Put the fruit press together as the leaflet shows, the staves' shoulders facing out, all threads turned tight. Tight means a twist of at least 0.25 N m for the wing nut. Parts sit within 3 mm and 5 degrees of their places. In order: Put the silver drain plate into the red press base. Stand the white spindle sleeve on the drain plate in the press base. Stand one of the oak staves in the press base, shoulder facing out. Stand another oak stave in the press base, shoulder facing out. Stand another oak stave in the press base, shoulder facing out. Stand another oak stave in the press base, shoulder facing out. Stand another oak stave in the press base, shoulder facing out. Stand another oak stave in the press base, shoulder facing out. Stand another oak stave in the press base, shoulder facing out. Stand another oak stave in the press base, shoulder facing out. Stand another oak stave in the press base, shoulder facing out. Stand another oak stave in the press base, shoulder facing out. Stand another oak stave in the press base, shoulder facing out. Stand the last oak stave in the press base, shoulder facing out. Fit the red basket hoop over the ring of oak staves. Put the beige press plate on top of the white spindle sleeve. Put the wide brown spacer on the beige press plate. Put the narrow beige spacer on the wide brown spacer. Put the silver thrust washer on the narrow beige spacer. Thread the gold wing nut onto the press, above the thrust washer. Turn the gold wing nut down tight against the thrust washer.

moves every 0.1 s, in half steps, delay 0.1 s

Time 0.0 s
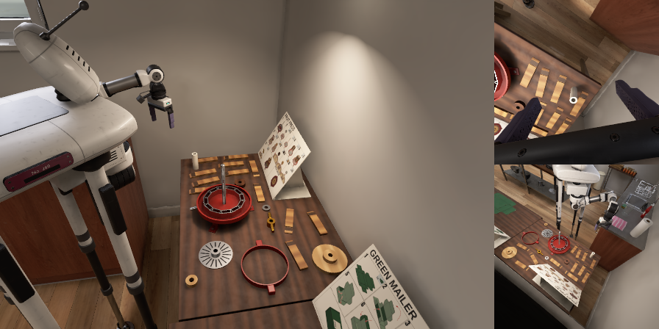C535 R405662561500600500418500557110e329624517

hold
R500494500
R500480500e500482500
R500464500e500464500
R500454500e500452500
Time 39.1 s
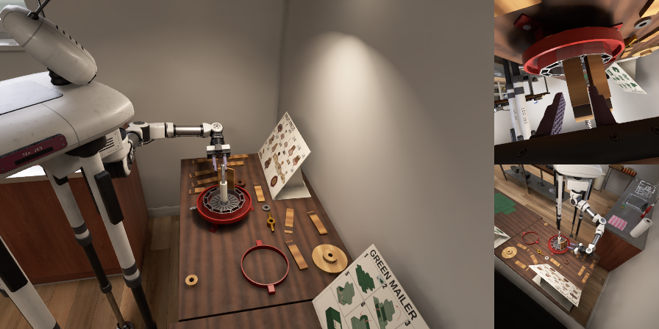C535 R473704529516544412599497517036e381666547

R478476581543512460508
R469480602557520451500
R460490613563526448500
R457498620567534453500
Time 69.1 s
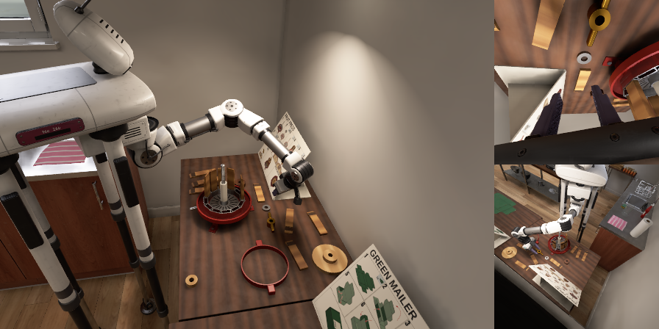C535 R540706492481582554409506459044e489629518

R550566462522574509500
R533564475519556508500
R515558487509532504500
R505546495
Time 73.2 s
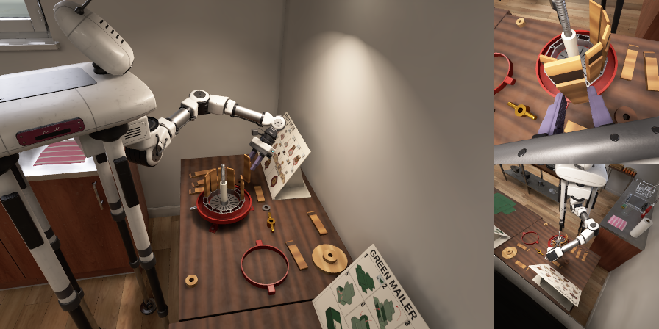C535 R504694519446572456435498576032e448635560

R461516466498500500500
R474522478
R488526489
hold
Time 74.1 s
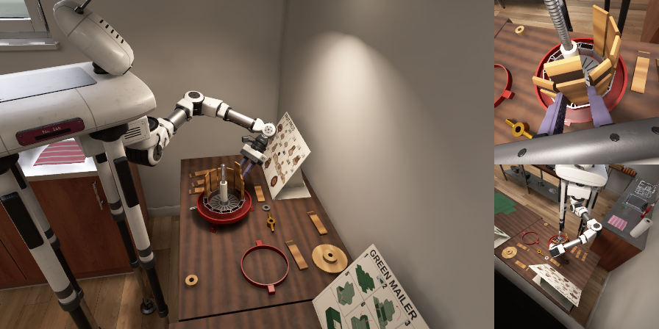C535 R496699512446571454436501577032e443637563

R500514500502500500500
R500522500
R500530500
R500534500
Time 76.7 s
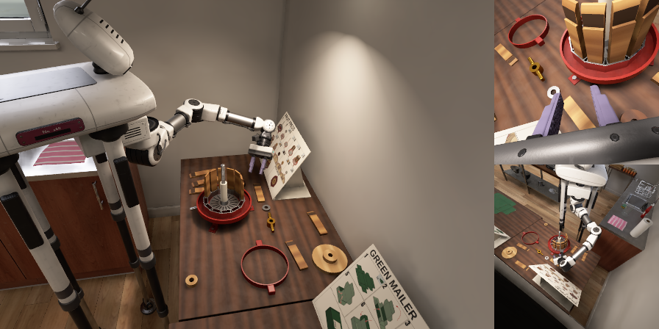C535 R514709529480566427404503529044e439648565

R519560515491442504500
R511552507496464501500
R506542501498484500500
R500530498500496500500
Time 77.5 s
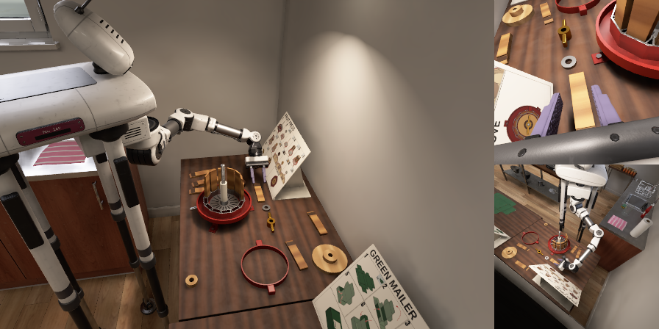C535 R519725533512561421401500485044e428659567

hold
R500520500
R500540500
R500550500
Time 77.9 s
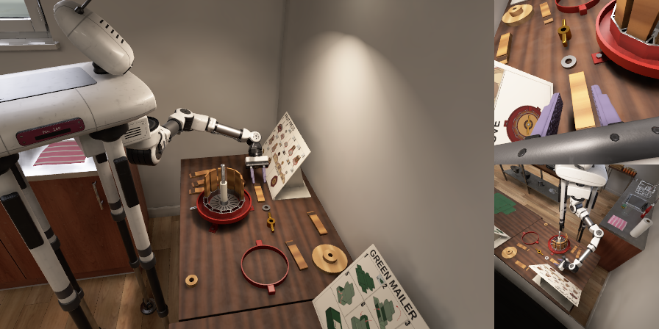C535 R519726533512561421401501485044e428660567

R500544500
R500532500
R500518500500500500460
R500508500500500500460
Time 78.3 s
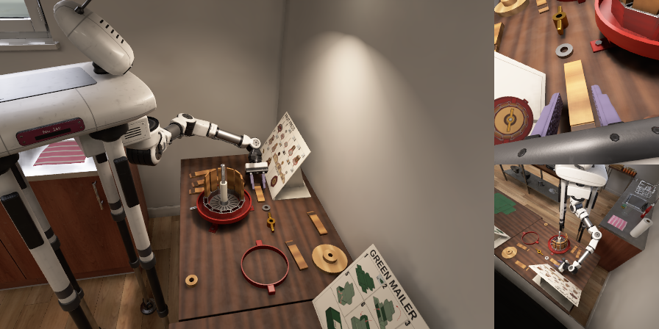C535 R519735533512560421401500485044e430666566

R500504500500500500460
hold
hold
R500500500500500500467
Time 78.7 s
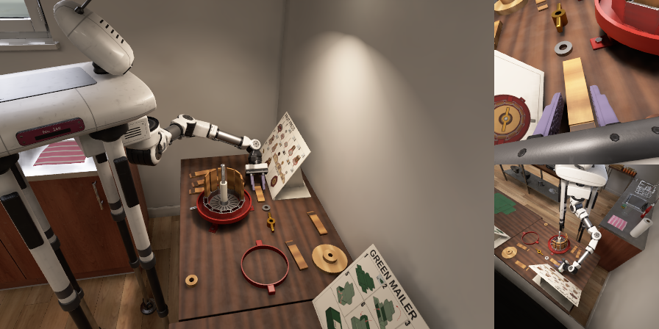C535 R519737533512560421401500485033e430666566

hold
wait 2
R500478500
R500452500
R501430496503502505500e502450509
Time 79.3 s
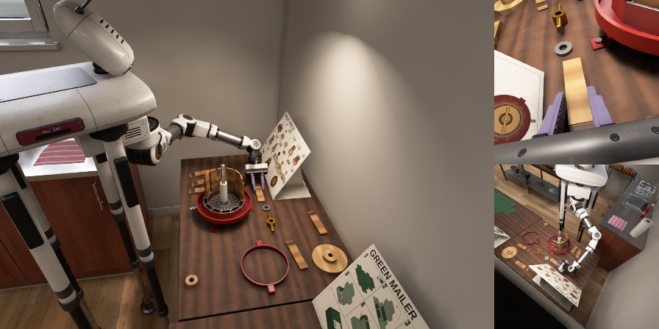C535 R519735533512560421401500485032e430666566

R503422486503504515500e519434504
R510410465509510531500
R513404442514514544500
R516402422525516553500
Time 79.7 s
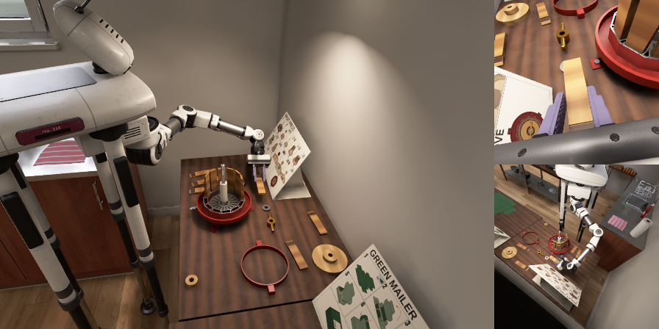C535 R520720530503564423401490488032e433653567

R512412410533514555500
R508422401543512553500e607392428
R501432396552508551500e605396411
R494444392562506543500e591414408
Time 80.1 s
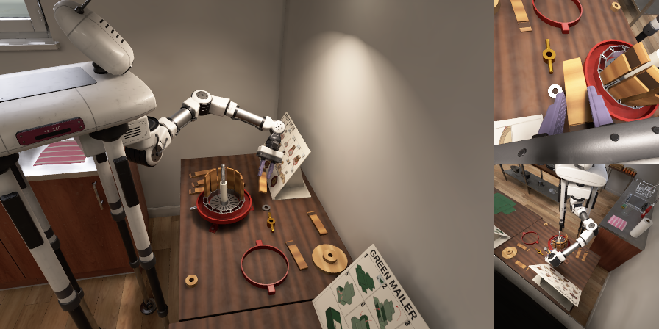C535 R522701512470574440411456491032e454631556

R484454390570504537500e582444410
R470468390580500527500e571462416
R458478396587498514500e565470414
R443492407588496500500e552470418
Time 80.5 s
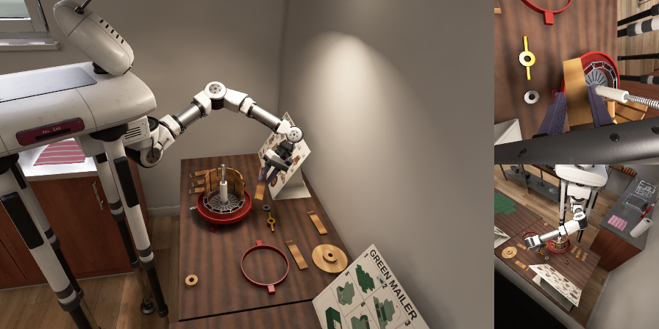C535 R519691490448583480424444467032e472617538

R436502422587494487500e543472420
R431510451578494475500e531480437
R435512479564494470500e520490459
R442514509542496479500e503502495
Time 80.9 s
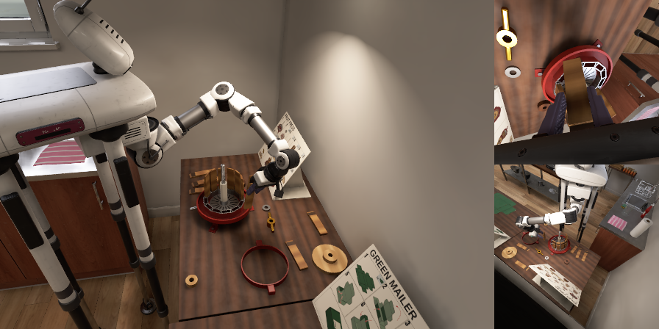C535 R507691474454583531423479440032e481612522

R453514528521496488500e492506517
R460514538
R465516537
R477522528500500500500
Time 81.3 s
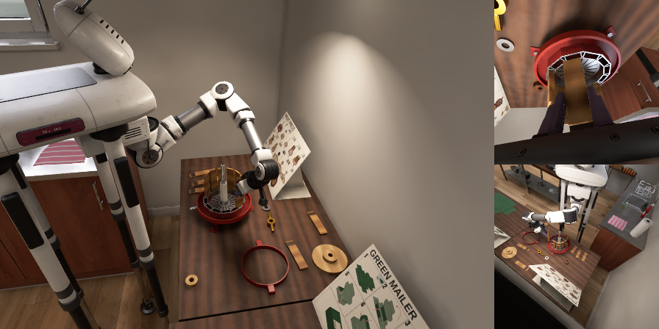C535 R497694478462580546423500436032e480612524

R489524514
R497516503
hold
R500500500
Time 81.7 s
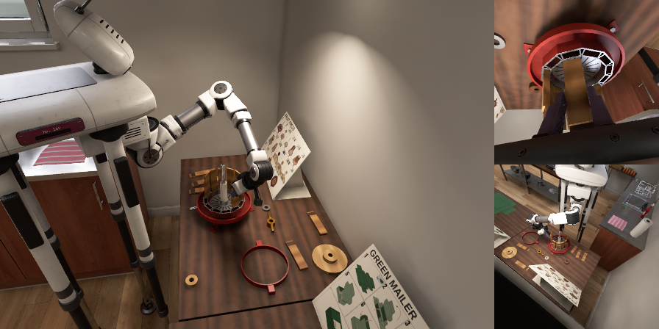C535 R494698481462580546423500436032e478613527

hold
R500502500
R500508500
R500514500
R502522498
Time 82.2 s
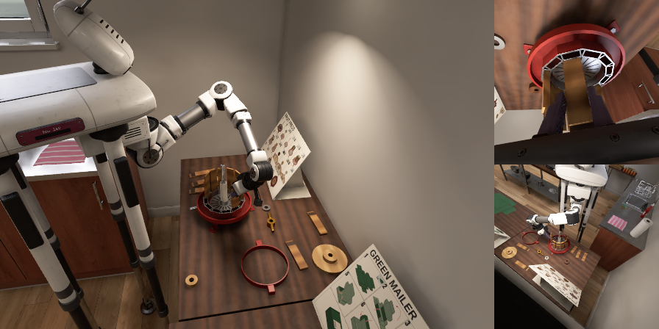C535 R493699481462580546423500436032e479613527

R502530498
R500534500
R500534500
R500528500
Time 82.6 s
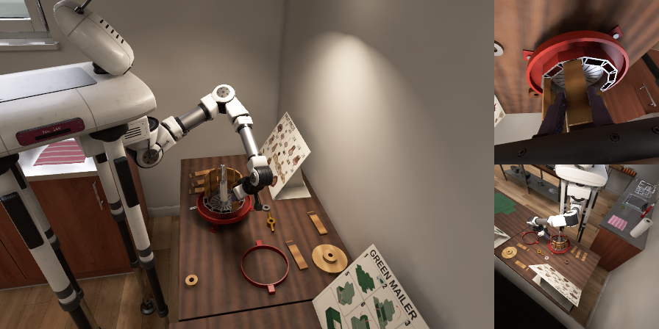C535 R494705481462580546423500436032e481617526

R500522500
R500512500
hold
hold
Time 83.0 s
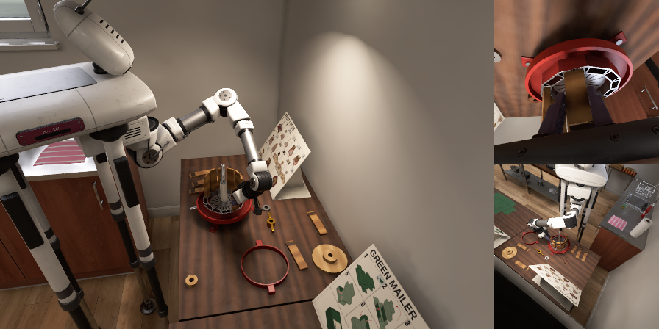C535 R494709481462580546423500436032e482620526

R500500500500500500510
R500500500500500500504
R506496493
R515490481
R523482472
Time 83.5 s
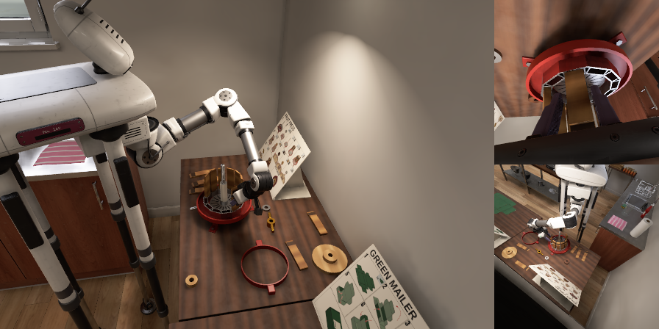C535 R494709480462580546423500436040e482620526

R525476471
R527472471500496498500
R528470469499488494500
R540468468499470487508
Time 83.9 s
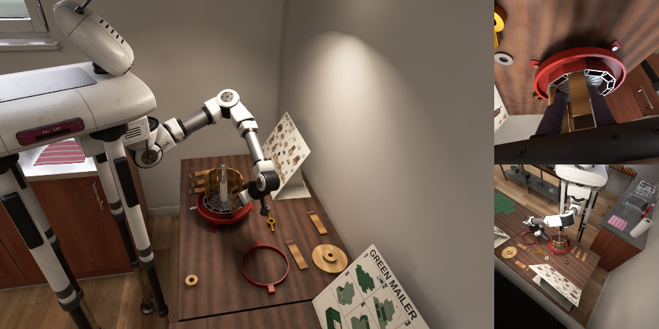C535 R500704474462580545425501434036e485619521

R562464463497448479500
R586470466497428470500
R602478474497416469500
R609490488496412472500
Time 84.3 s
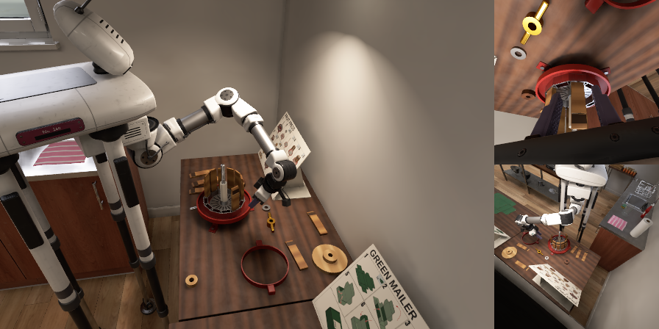C535 R514697467461588528457510410044e485616519

R612500497495410476500
R610510505495410478500
R609518509496408481500
R606524514495408485500
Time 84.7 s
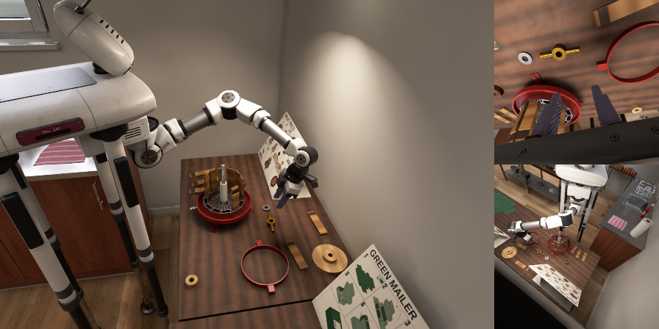C535 R536697467467594501521509403044e486619519

R603528517492408488500
R600534521492408492500
R597540522491408494500
R593544523491408496500
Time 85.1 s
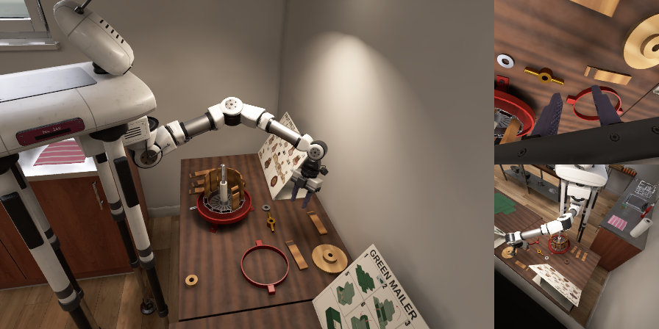C535 R557703471480596479576501436044e488626519

R588548526488408497500
R580554529485410501500e505542505
R569560528485414503500e501538506
R551560528487428503500
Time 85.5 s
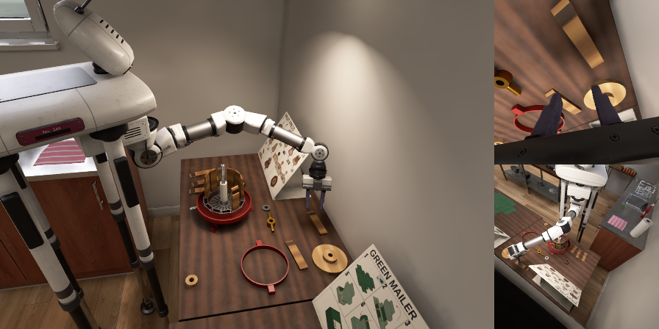C535 R575712476500593463600498494044e490635519

R533556526491452502500
R517550522494474499500
R509544516
R503532513500498500500
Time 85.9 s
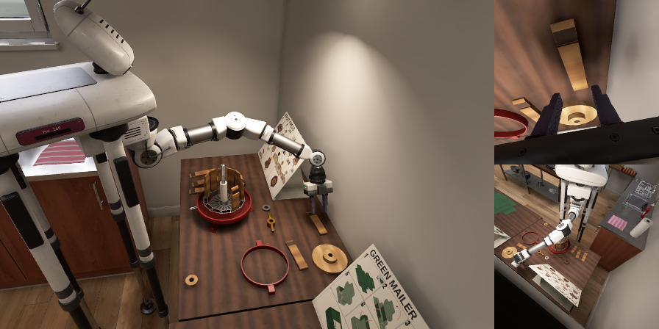C535 R581723481511591459597499525044e490642521

hold
hold
hold
R500500500
R500512500
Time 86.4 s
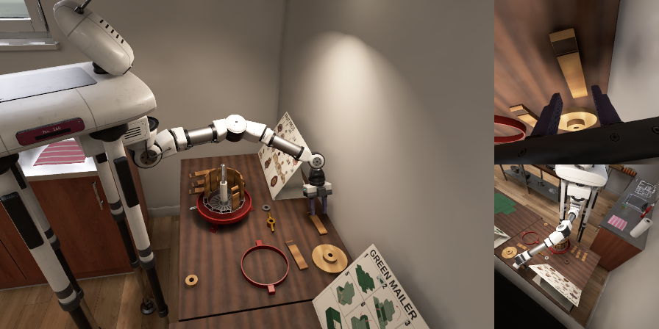C535 R581726482511591460597499525044e490645520

R500532500
R498546498
R498548498
R500536500
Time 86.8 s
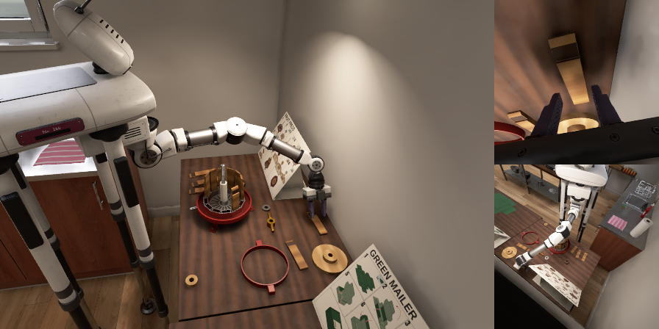C535 R581731482511591460597500525044e491649519

R500524500
R502512500500500498460
R500506500500500500460
R500504500500500500460
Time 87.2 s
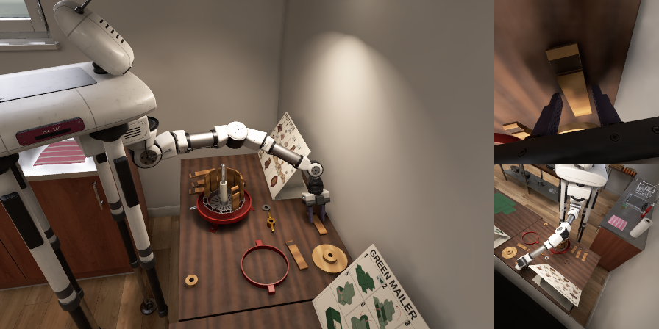C535 R581737482511591460597499525044e491652518

hold
hold
R500500500500500500467
hold
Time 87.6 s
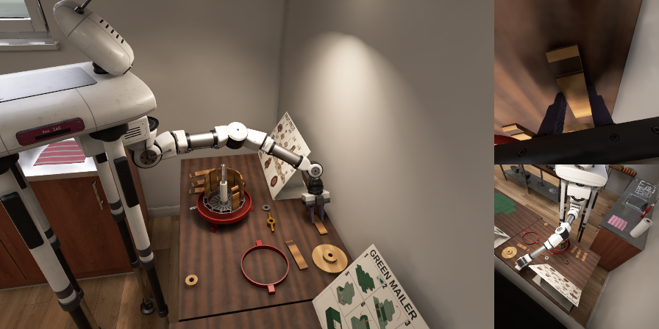C535 R581737482511591460597499525032e491653518

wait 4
R500476500
R498452500
R498432498
R496428491502502500500
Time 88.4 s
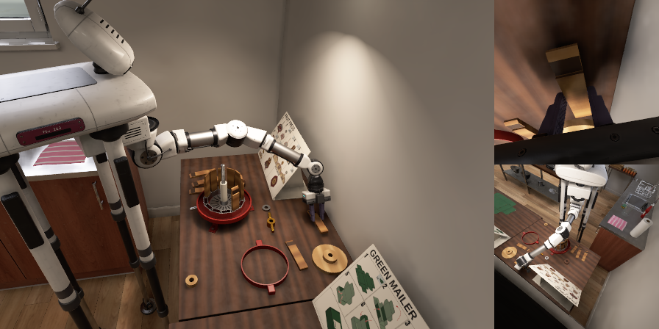C535 R581733482511591460597499525032e491649519

R491426488505506505500
R480424487512512509500
R463412502528524519500
R445398524546536525500
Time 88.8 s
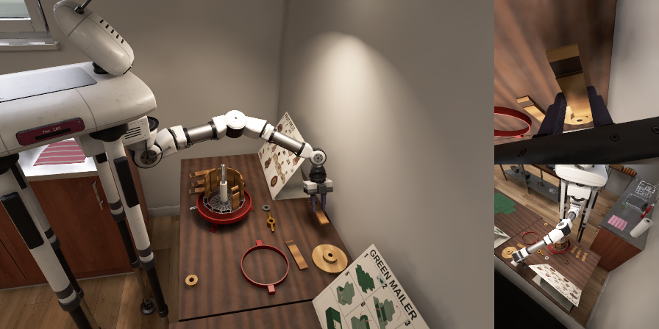C535 R579718480507593463598501521032e490639520

R434392546557540528500e502422457
R430392564564540523500e491428477
R427396576570538516500e476436505
R430398582574536507500e467432519
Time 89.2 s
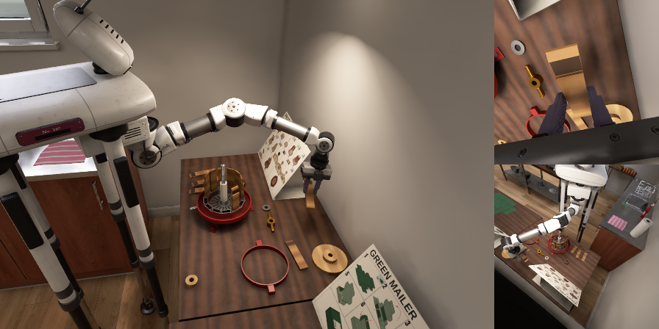C535 R567697488486599500599514499032e490623513

R432404583572532498500e458434529
R436408580570528491500e452442538
R436410580570528481500e442454556
R436406580570530473500e435466567
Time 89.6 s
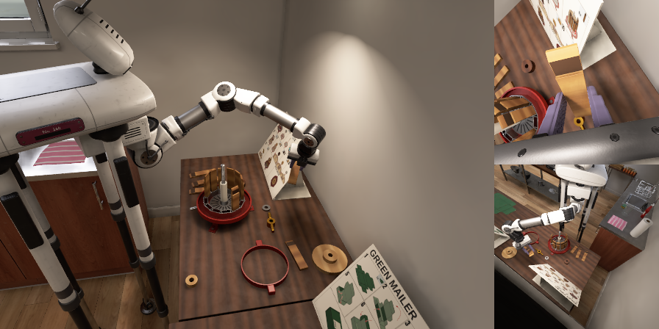C535 R553677504492586550597518484032e481609519

R438410572565528466500e429466566
R445418559556524464500e433474559
R458440540540518468500e450492550
R472460524523512479500e466506539
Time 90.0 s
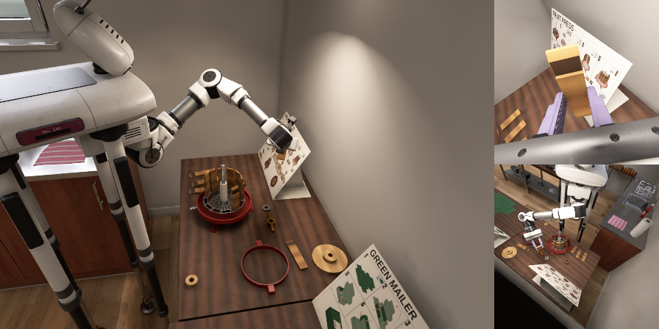C535 R540659518521554582596506471032e467602532

R487482511511506488500e485508521
hold
R500500500
hold
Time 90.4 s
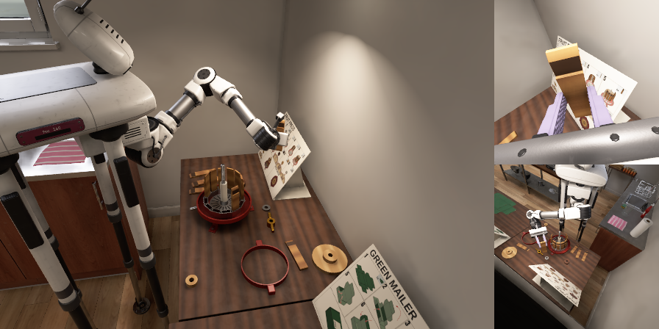C535 R537653521531542585594500466032e463603537

B499500500
B494500500
B485500500
B473500500
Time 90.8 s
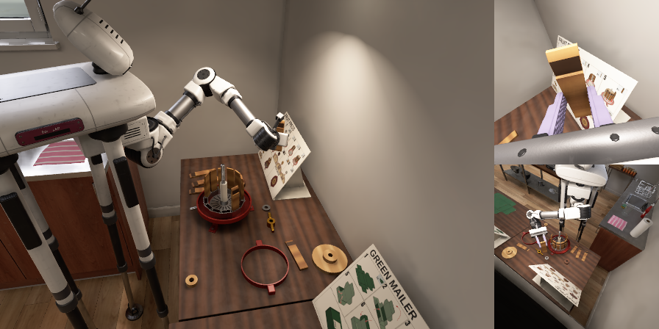C535 R536654521531542585594500466032e462603537

B461501499
B451502499
B443502499
B437502499
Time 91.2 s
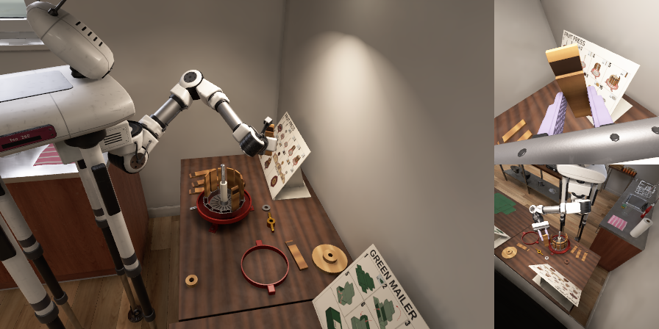C535 R523653510531542585594500466032e451603528

B433502499
B430502499
B429501499
B430501499
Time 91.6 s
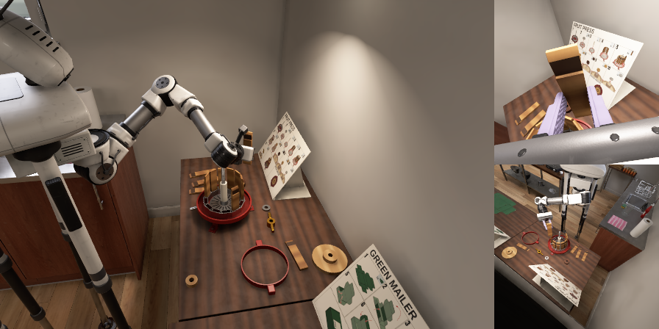C535 R500653493531542585594500466032e430603511

B434502499
B439502499
B446502499
B454501499
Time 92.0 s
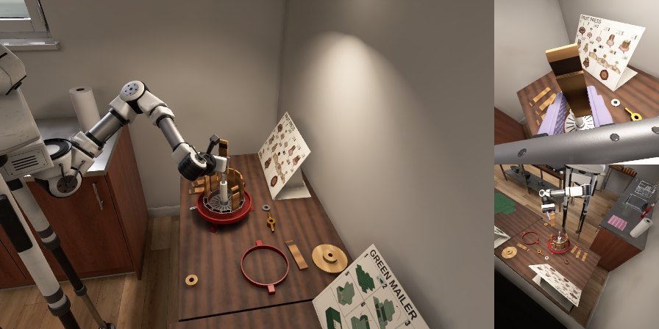C535 R479653476532542585594500465032e408603494

R502502500 B464501499
B475501500
B487500500
hold
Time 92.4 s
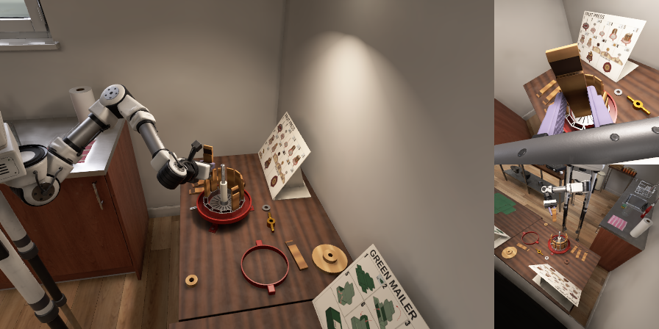C535 R468653467532542585594500465032e395603484

hold
hold
hold
hold
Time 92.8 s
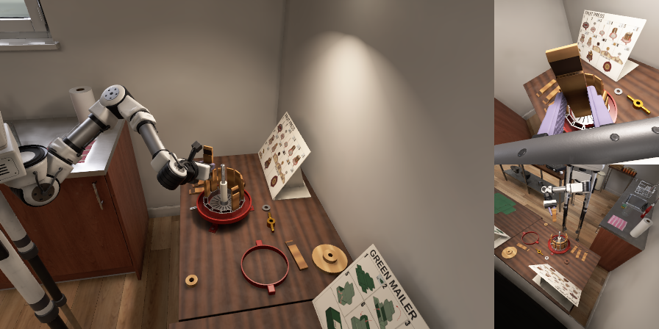C535 R469654467532542585594500465032e395603484

hold
hold
hold
R498516498
R497540495
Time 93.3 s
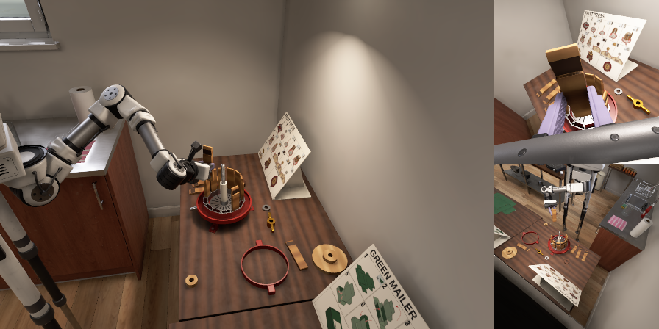C535 R468653467532542585594500465032e395603484

R496576491500498500500
R496604489
R495624487
R494626489
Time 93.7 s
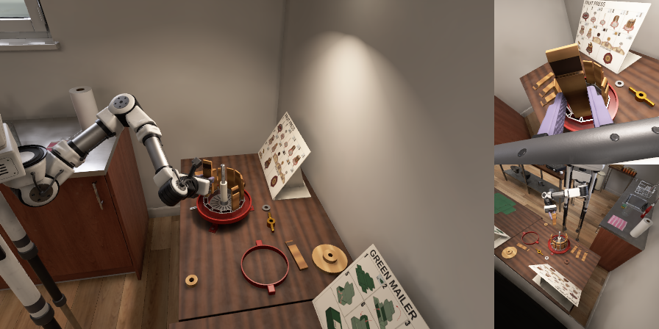C535 R468670465531542586594500466032e400610484

R500610502
R504586519
R512556538
R516532549
